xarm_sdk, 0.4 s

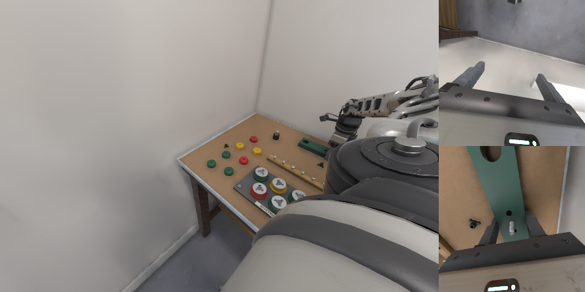R 116 -749 795, 0 0 -100, 0 -100 0, 54. L 450 187 1143, 0 0 -100, 0 100 0, 110. Base. Head -46 40. Camera 99 -61 1265, 53 -55 -64, -72 -70 0
right.set_servo_cartesian([116.4, -749.0, 795.1, -179.8, 0.2, 0.2])
right.set_gripper_position(415)
left.set_servo_cartesian([449.6, 187.0, 1143.5, -180.0, 0.0, -179.9])
left.set_gripper_position(850)
base.move(0.0, 0.0, 0.0)
head.move(-45.8, 40.1)

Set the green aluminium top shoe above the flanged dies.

right.set_servo_cartesian([116.5, -749.2, 829.2, -179.7, 0.2, 0.2])
right.set_gripper_position(337)
left.set_servo_cartesian([449.5, 186.7, 1143.6, -180.0, 0.0, -179.9])
base.move(-0.2, 0.0, 0.0)
